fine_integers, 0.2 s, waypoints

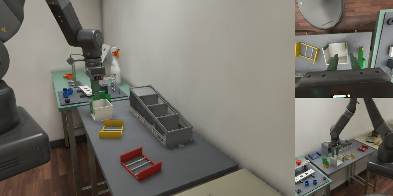R 446 143 101, 0 -1 -100, 25 97 -1, 36. Base. Camera 44 -622 381, 64 69 -34, 74 -67 1
44614,14338,10102,3949,31155,-101,3601,0,0,0

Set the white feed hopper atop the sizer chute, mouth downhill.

44892,15780,9310,3949,31148,8,3600,-41,-28,-1
